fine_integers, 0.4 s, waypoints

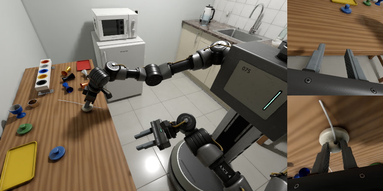R 791 -398 37, 44 -16 -88, 36 93 1, 23. L 623 -54 77, 89 -21 -41, -23 -97 0, 40. Camera 746 206 595, -34 -66 -67, -91 41 5
79137,-39801,3667,4938,26116,-1121,2310,62283,-5437,7692,25195,-2960,16331,4000

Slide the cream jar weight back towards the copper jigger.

79408,-42204,3525,4957,26104,-1143,1740,62280,-5399,7695,25187,-2950,16332,4000
